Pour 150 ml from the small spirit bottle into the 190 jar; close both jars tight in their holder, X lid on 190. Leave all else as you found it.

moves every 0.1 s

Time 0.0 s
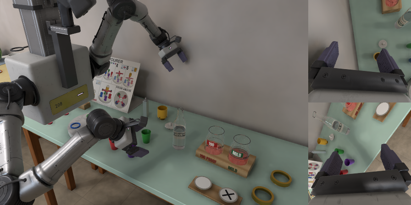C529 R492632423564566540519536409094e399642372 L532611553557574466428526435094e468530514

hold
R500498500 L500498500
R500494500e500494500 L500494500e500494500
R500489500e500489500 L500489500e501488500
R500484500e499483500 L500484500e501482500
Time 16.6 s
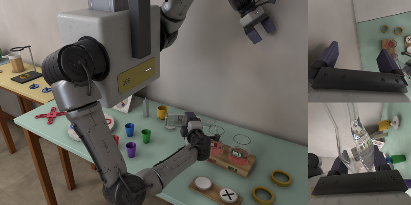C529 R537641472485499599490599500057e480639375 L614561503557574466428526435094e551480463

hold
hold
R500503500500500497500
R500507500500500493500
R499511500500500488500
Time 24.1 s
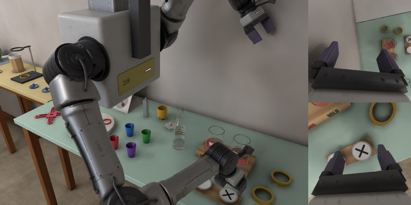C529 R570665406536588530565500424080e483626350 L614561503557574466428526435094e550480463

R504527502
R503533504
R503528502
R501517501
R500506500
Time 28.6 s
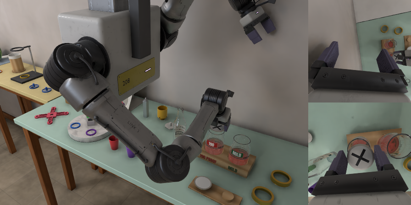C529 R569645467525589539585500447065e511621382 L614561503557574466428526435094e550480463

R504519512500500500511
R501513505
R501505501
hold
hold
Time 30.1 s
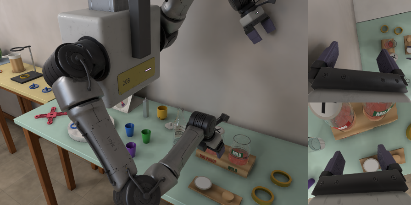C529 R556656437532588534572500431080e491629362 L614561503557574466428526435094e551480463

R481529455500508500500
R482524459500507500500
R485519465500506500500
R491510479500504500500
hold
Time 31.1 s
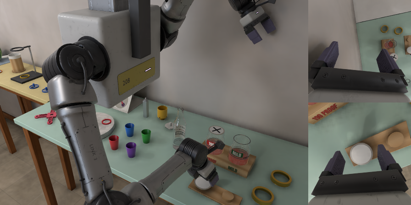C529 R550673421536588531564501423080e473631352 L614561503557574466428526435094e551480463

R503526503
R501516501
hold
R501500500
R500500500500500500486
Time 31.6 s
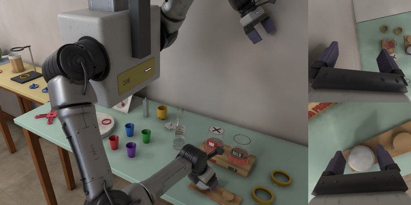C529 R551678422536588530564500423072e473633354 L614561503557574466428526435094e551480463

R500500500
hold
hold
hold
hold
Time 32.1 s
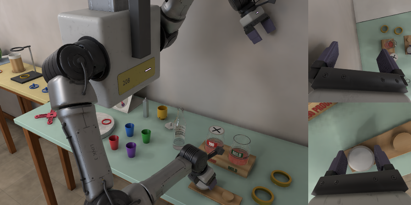C529 R551678422536588531564500424066e473633354 L614561503557574466428526435094e551480463

R496489506
R491479514
R485472526
R480471535
R479470541
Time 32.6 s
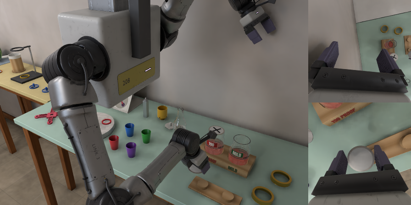C529 R544666434536588530564500423066e473635358 L614561503557574466428526435094e551480463

R482470542
R487468542
R493467543
R504466541
R517467536
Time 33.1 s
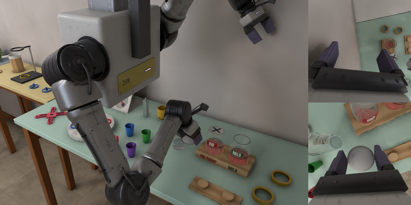C529 R541649455536588531564500423066e483638374 L614561503557574466428526435094e551480463

R533472522
R544477508
R550484493
R551489483
R549493476
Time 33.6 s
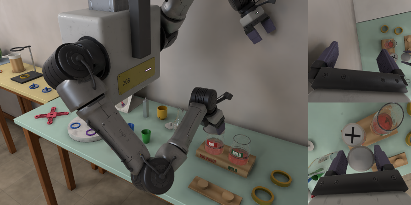C529 R565640455535588531565501424066e501630381 L614561503557574466428526435094e551480463

R547495472
R541498471
R535499473
R521499483
hold
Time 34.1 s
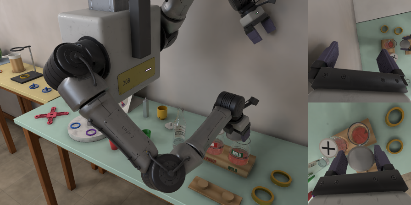C529 R582639443535588531565501424066e508622376 L614561503557574466428526435094e551480463

hold
hold
hold
hold
hold
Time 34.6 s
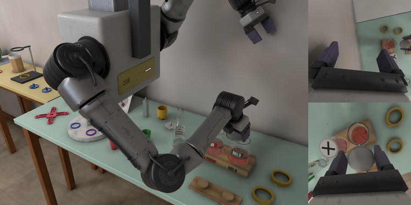C529 R581639443536588531564500424066e508622376 L614561503557574466428526435094e551480463

R499501501
hold
hold
hold
R510505508e505500512
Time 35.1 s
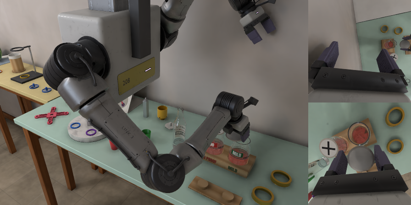C529 R581639444536588531564500424066e508622376 L614561503557574466428526435094e551480463

R519510516
R524513522
R523514520
R518518515e511493516
R512521511499500499511e509492507
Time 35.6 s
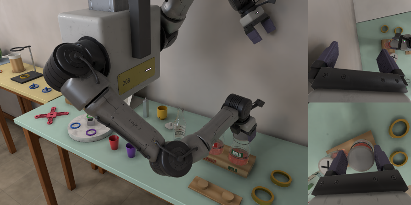C529 R592647453535588530564500424066e514620386 L614561503557574466428526435094e550480463

R506515504e505495501
hold
hold
hold
hold
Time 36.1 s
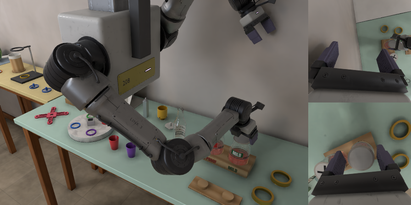C529 R593650454536588530564499424077e515618387 L614561503557574466428526435094e550480463

hold
hold
R499487501502497500518
R497473501504494499500
R490462499507490496500
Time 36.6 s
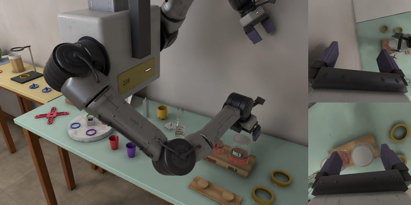C529 R592643454535587535569502427094e516617385 L614561503557574466428526435094e550480463

R480459498509486494500
R469461497511484493500
R463466497511484493500
R460471496511485492500
R460473496511486492500
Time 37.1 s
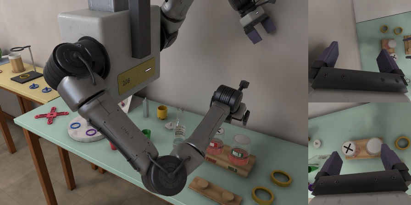C529 R575624452533573560586502449094e509619370 L614561503557574466428526435094e550480463

R467476497510488492500
R475480498508491494500
R486488499505495497500
hold
hold
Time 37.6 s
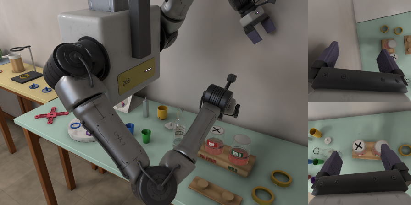C529 R566617451531564570591500459094e502622364 L614561503557574466428526435094e550480463

hold
hold
B499500499
B494499490
B485499473
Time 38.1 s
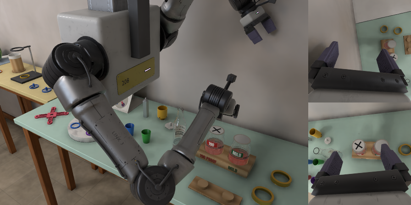C529 R565617450533564569590500457094e500622364 L614560501557574465427526437094e550480462

B475500455
B468499442
B465497437
B467496439
B472495449
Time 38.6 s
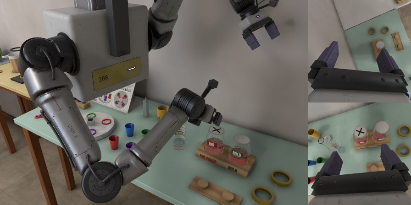C529 R547617439546564561580501439094e469622368 L606561478548575454416526453094e536480455

B482496466
B492498485
hold
hold
hold
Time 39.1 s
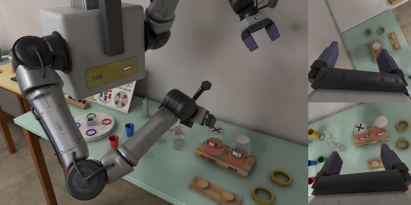C529 R543617437549564559577500436094e458622370 L604561474546574452414526457094e531480452

hold
hold
R500502500 L500502500
R500507500e500507500 L500507500e500507500
R500515500e500515500 L500515500e499515500
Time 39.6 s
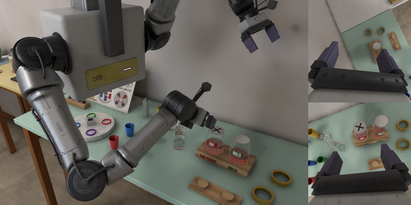C529 R543619437549564559577500436094e458623370 L604563474546574452414526457094e532480452

R500522500e500522500 L500522500e500522500
R500526500e498524500 L500526500e502524499
R500527500e498524501 L500527500e504524499
R500524500e499522500 L500524500e502522500
R500521500e500521500 L500521500e500521500
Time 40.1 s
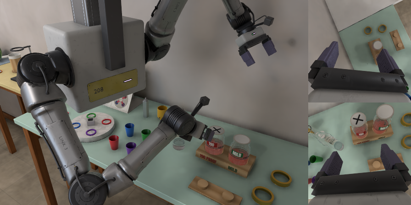C529 R543632437549564559577501436094e458635370 L603576474546574452414526457094e533492452

R500519500e501520500 L500519500e498520500
R500520500e500521500 L500520500e499521500
R500520500e500521500 L500520500e500521500
R500520500e500521500 L500521500e500521500
R500519500e501520499 L500519500e498520500
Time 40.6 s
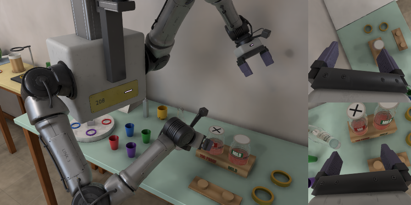C529 R543643437549564559577501436094e458646370 L603587474546574452414526457094e533503452

R500514500e503518499 L500514500e495518501
hold
hold
hold
hold
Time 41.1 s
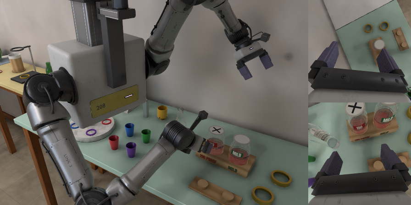C529 R543645437549564559577500436094e458650370 L604589474546574452414526457094e531508452

hold
R505509506505500496500 L504514493498492508496
R511518512510499492500 L509529484495483516500
R514526517515498488500 L511540478494476520500
R517529519518498486500 L513542476495472522500e517526478
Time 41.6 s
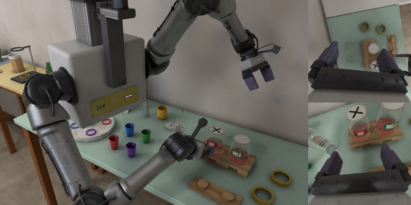C529 R548653442555547569578501438094e454656375 L607601467540581458425504434090e536514446

R519530522519499485500 L513544475495470522500e517527479
R520526524519499485500 L513544476496469521500e517528480
R520518523516500486500 L513544476496468520500
R517510519512501489500 L513544475497468519500
R510504512507500494500 L513544475498467519500
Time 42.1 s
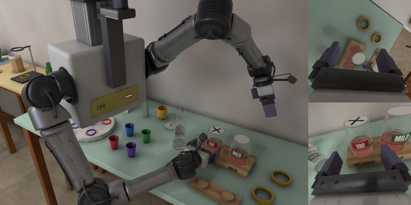C529 R557663454561513578579500439094e451666392 L614625454527592472475478406090e545530436

L513544475499466518500
R500500499 L513544474500466516500
L513544475502466515500
L513543476503465514500
L513543475503464513500
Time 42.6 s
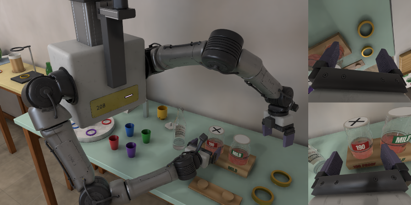C529 R558663454561512579579500439094e452666394 L621648441513598487541483410090e552552426

L513543475504464511500
L513543476505464510500
L511539478506467509500
L509532482505473507500
L506518489503484503500
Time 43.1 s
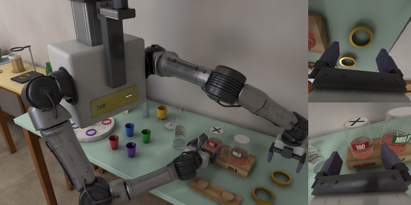C529 R558663454561512579579500439094e452666394 L627667430500600500583500445090e557578423

L503506497501493501500
L501500500
hold
hold
hold
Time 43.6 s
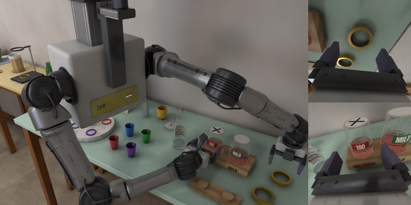C529 R558663454561512579579500439094e452666394 L627668429500600500585500448090e557580423

hold
R501500500
hold
hold
hold
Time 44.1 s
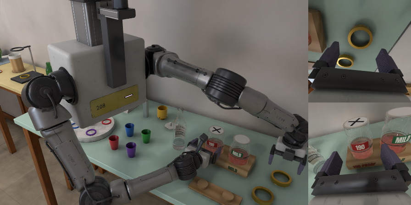C529 R558663454561512579579500439094e452666394 L627668429500600500585500447090e557580423

L500511500500500500494
L501522500
L500530501
L500530500
L500528500500500499500e506518505
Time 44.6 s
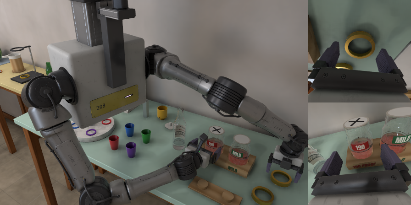C529 R558663454561512579579500439094e452666394 L627680429500600500585500447090e559588425

L501523500e505514505
L501513500
L500505500
hold
L500500500500500500460
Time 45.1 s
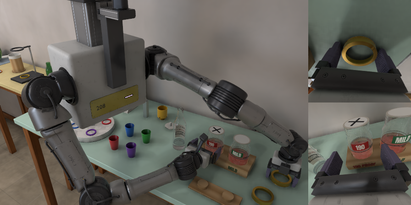C529 R558663454561512579579500439094e452666394 L628685429500600500585500448080e561592426

L500500500500500500460
L500500500500500500460
L500500500500500500490
L500500500500500500490
L500500500500500500490
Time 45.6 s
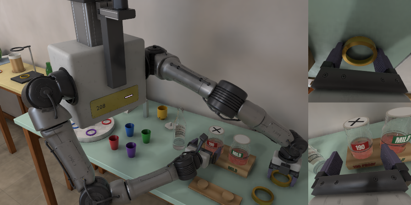C529 R558663454561512579579500439094e452666394 L628685430500600500585500448073e561592426

hold
hold
hold
hold
hold
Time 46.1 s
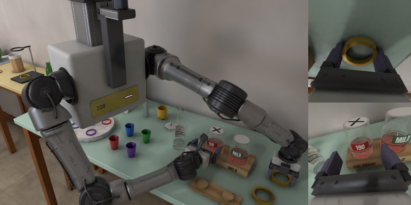C529 R558663454561512579579500439094e452666394 L628685430500600500585500448073e561592426

hold
hold
L500486500500498500500
L499471501500493500500
L496457503500484500500
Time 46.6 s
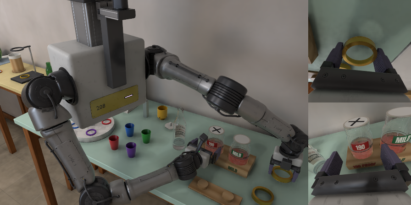C529 R558663454561512579579500439094e452666394 L627677430501600500589500454073e559588425

L491452507500475500500
L485450511500469500500
L479452515500464501500
L474456520500460501500e477464491
L469461523500457501500
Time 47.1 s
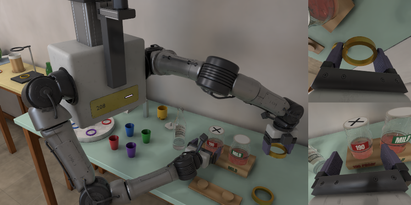C529 R558663454560512579579500439094e452666394 L617653437501600500599499514073e549569419

L465467526500455501500
L463471528501453501500
L461475530501451501500e475477495
L459479531500449500500e481466503
L458483531500448500500e487457511
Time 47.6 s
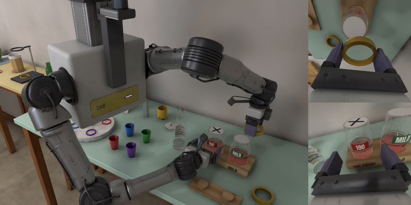C529 R558663454560512579579500439094e452666394 L597639452501600500553500585073e536555417

L457487532500447501500e490458514
L457491532500447501500e493462516
L458495532500448501500e494474512
L462498528500452501500e494487505
L469501523500460501500e498491504
